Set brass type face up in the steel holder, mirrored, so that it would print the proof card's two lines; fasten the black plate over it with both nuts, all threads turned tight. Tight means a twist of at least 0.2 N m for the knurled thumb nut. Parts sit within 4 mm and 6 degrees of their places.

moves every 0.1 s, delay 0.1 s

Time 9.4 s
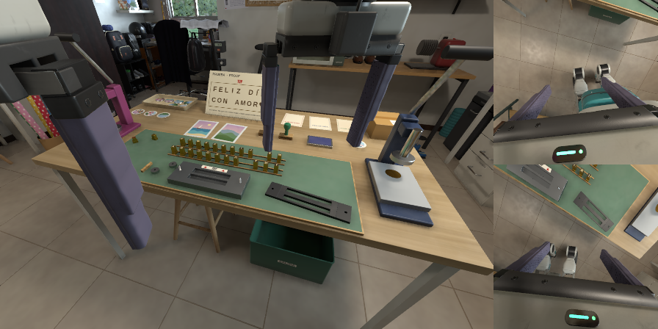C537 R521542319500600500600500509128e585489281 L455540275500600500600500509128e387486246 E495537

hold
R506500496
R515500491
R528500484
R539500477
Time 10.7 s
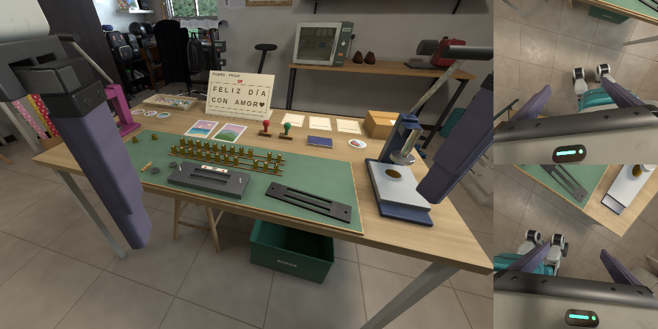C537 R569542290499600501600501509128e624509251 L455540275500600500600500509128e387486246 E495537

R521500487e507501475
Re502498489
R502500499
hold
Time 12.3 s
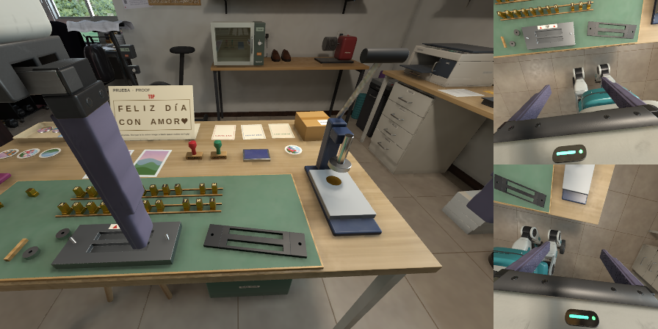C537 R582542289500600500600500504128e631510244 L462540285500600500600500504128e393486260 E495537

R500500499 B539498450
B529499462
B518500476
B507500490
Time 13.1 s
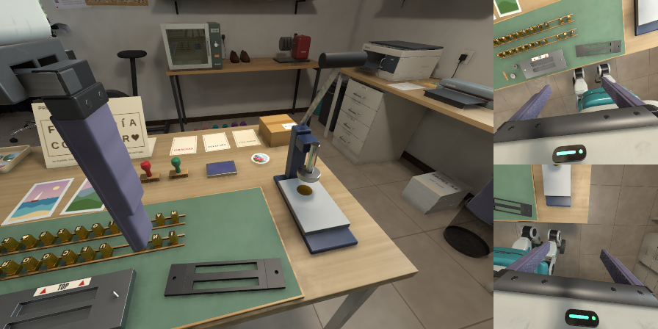C537 R577542286500600500600500510128e629510244 L458540274500600500600500509128e390486245 E495537

hold
hold
E502501
E518507
E548519
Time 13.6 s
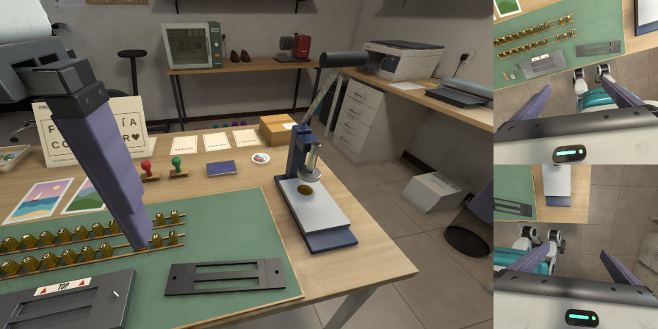C537 R577542286500600500600500509128e629510244 L458540274500600500600500509128e390486246 E495537

E582532
E608542
E617546
E608542
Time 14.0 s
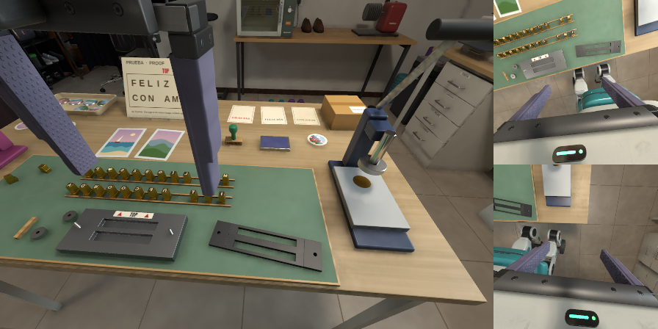C544 R589538266500600500598500481128e627506211 L472536288500600500598500481128e398482280 E519547

E582532
hold
hold
hold
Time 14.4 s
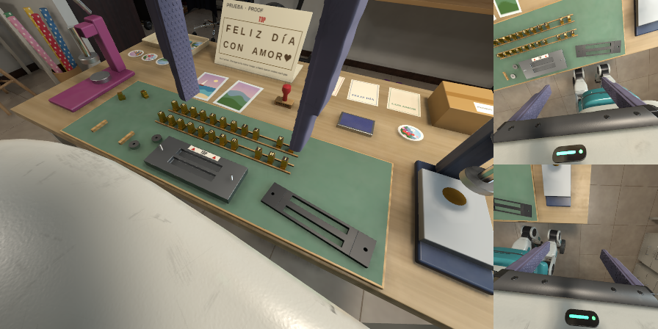C553 R599543228500600500584500445128e613511163 L498541294500600500583500445128e427487314 E535553

hold
hold
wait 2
L497506508500496500460
L493514518500491500460
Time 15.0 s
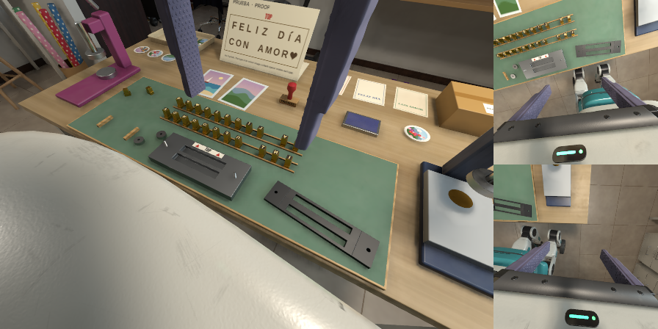C553 R596536226500600500582500443128e609503161 L498533294500600500582500443128e427480317 E535553

L489522528500483500460
L487527535500476500460
L486530539500469500460e478519505
L485531541500464500460e478518503
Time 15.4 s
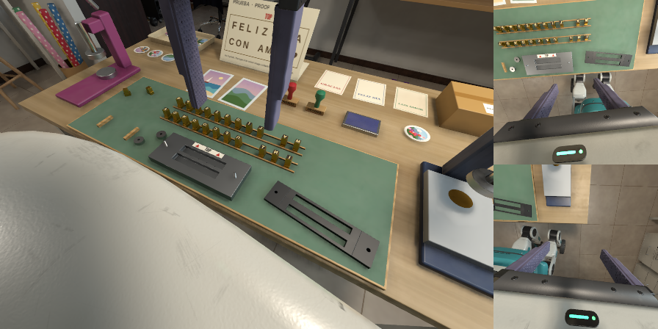C553 R596536226500600500582500443128e609503161 L493544308500600499595500470088e418489320 E535553

L485530541501462500460e480518503
L485530540501460500460e483518503
L485531541501459500465e485521505
L485531541501460500500e487525507
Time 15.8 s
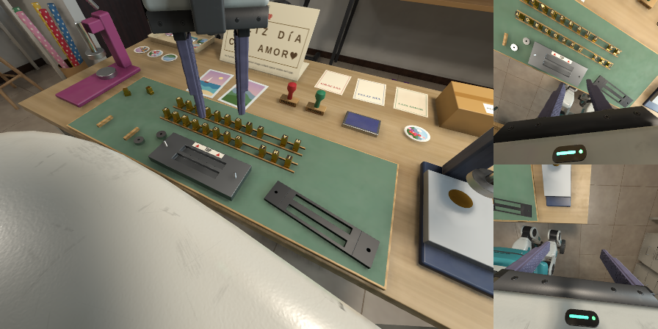C553 R596536226500600500582500443128e609503161 L487556323500600499598500521047e412495321 E535553

L485531541501461501500e490525507
L485532541501463501500e491526507
L486533539501468500500e492524506
L487534535501474500500e493523505
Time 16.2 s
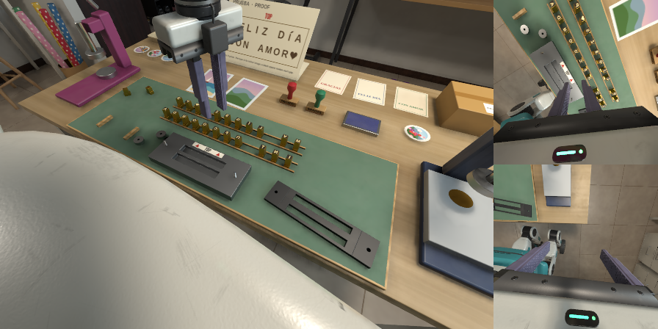C553 R596535226500600500582500443128e609503161 L479571343500600499565501576030e406508325 E535553

L491533526501483500500e495520504
L495530517501491500500e498514503
L498523509e499508502
L499517503e500504501
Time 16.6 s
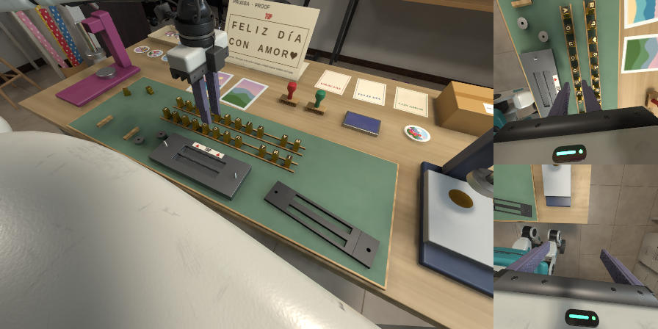C553 R596536226500600500582500443128e609503161 L476584353500600499547501589030e405514327 E535553

L500509500
hold
hold
hold
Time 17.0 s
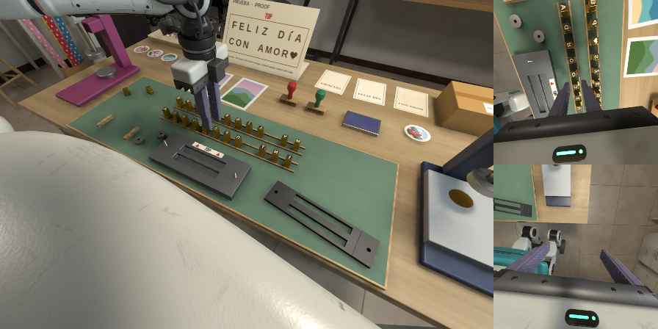C553 R596535226500600500582500443128e609503161 L475588353500600500546500589030e405515327 E535553

L500507499
L501515499e500511503
L501517499
L500514499
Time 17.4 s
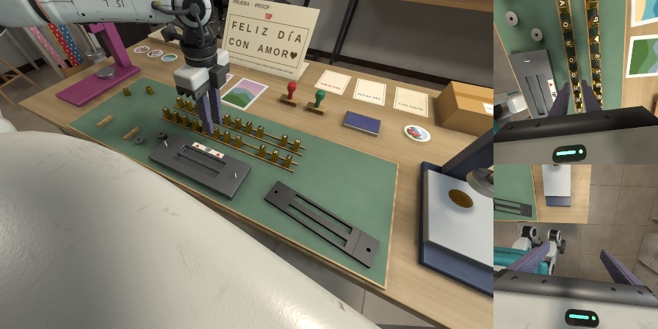C553 R596535227500600500582500443128e609503161 L476593353500600500547500589030e405517328 E535553

L500507499
hold
L500500500
L500500500500500500478
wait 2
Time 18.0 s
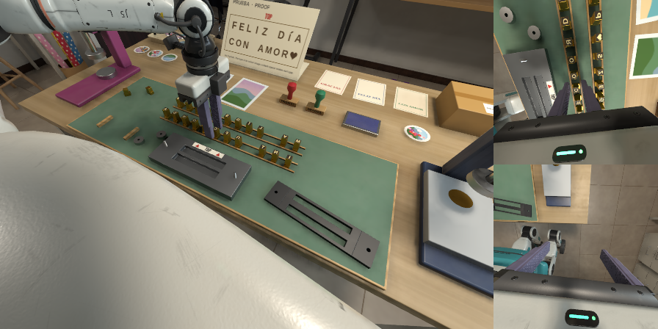C553 R596536226500600500582500443128e609503161 L476595353500600500546500589030e405519328 E535553

hold
hold
hold
L500499500500500500495
L500494500
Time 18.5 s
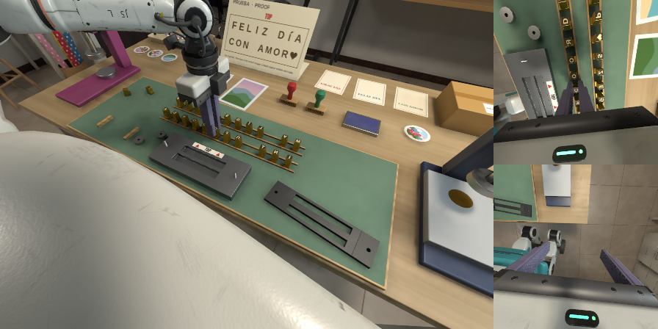C553 R596536226500600500582500443128e609503161 L476595353500600500546500589013e405519328 E535553

L500486500
L500479500
L501475498
L501475488
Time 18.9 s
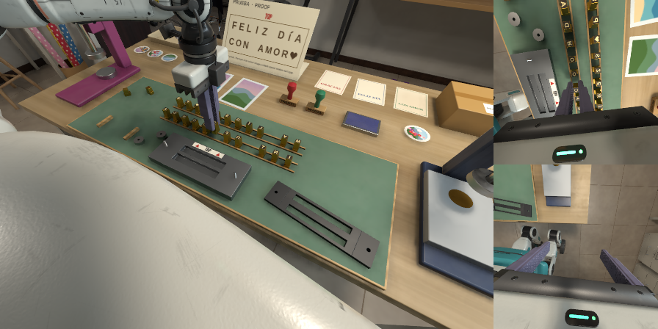C553 R596536226500600500582500443128e609503161 L476587352500600500546500589013e405517327 E535553

L501478474
L502487461
L503495452
L502500450e496496496
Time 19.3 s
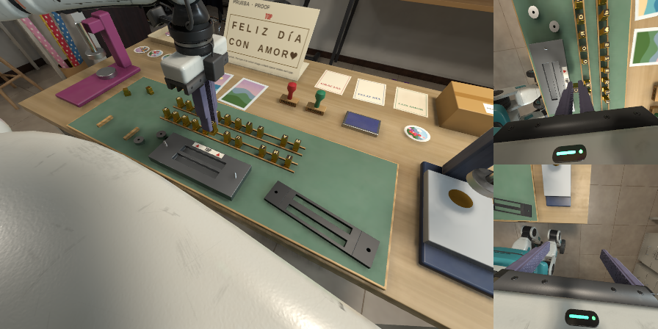C553 R596536226500600500582500443128e609503161 L476581340500600501546499589013e403516326 E535553

L502501452
L502505460
L501510470
L501514484
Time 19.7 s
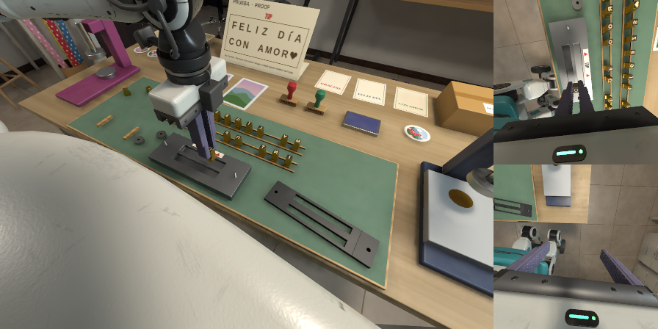C553 R596535227500600500582500443128e609503161 L477583320500600501546499589013e403515325 E535553

L501516495
L500514500
L500510500
hold
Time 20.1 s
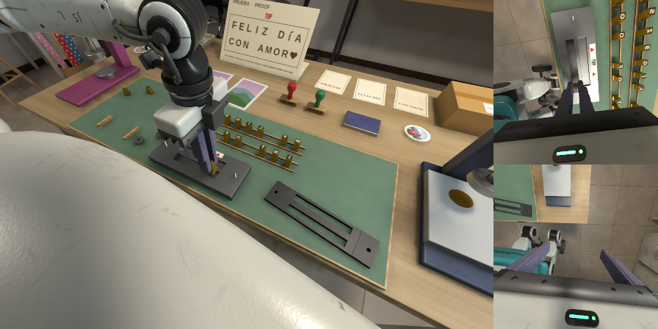C553 R596535226500600500582500443128e609503161 L477589318500600500546500589013e403516326 E535553

L500501500
hold
L500500500
hold
L500503499
L500505498
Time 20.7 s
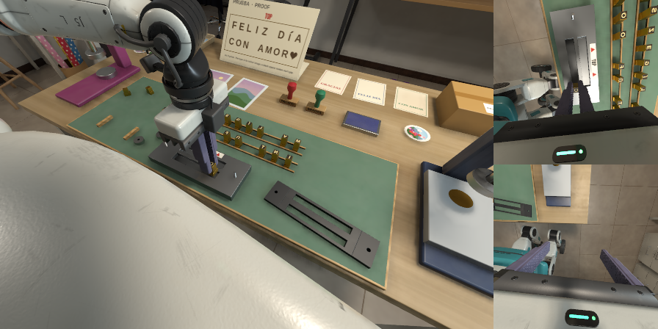C553 R596535226500600500582500443128e609503161 L477589318500600500546500589013e403517326 E535553

L501504500
L502502502
L501504502
L500505500
